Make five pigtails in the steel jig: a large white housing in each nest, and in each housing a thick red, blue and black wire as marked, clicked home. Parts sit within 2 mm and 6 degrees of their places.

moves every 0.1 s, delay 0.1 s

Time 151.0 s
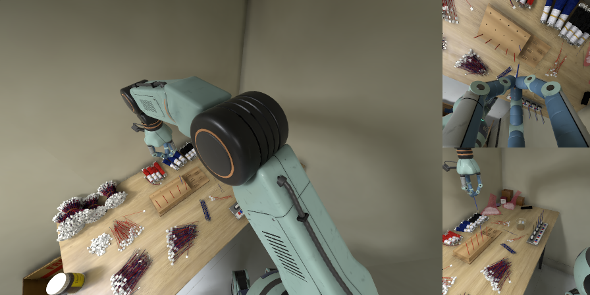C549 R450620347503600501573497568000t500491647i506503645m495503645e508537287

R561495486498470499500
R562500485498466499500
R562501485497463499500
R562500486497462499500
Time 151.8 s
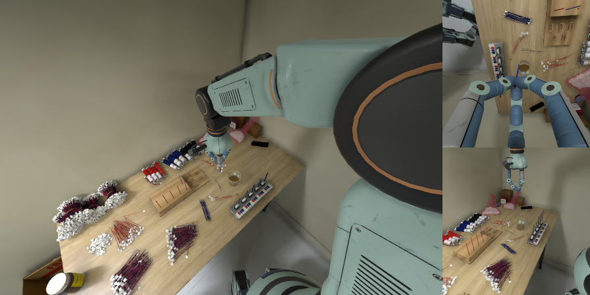C549 R502617334504600499481501598000t500491647i506503645m495503645e539514269

R547534489497462499500
R534548493497463499500
R522557495497465499500
R513560497498468500500
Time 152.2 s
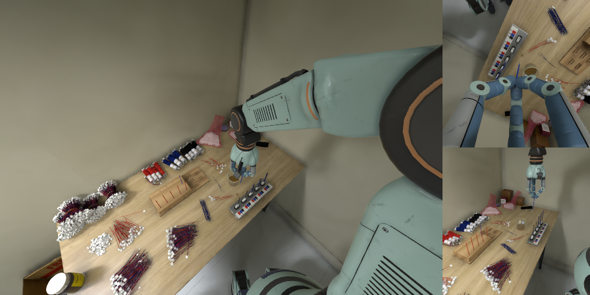C549 R522630329505600498431505572000t500491647i506503645m495503645e543514268

R507556498499473500500
R503545498499481500500
R501534499500489500500
R500518500
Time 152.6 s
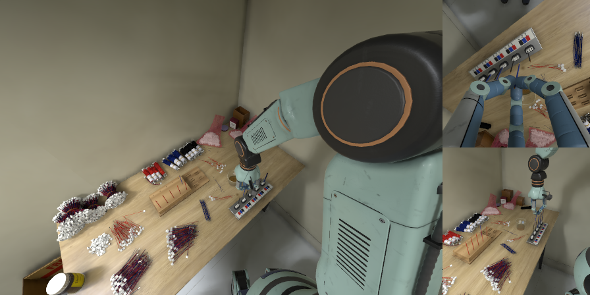C549 R526654328506600497408507538000t500491647i506503645m495503645e540521283

R500505500500499500500
hold
hold
R503502502501501496500
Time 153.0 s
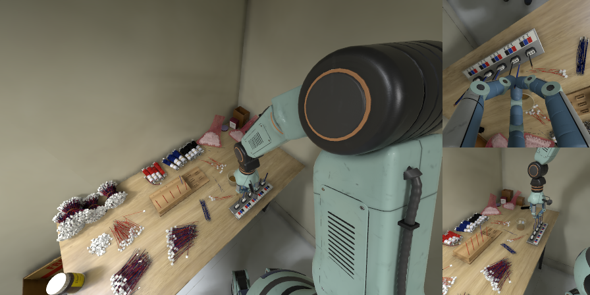C549 R526659328506600497406507534000t500491647i506503645m495503645e539524286

R504505504501501493500
R502506503501500495500
R501506501
R501507499500500499500
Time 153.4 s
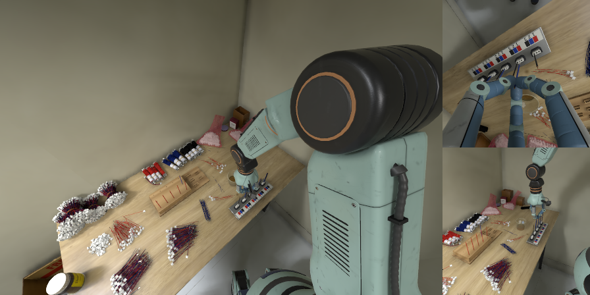C549 R528660329513599498407512535000t500491647i506503645m495503645e537525287

R501507500
R500504501
R500501500
hold
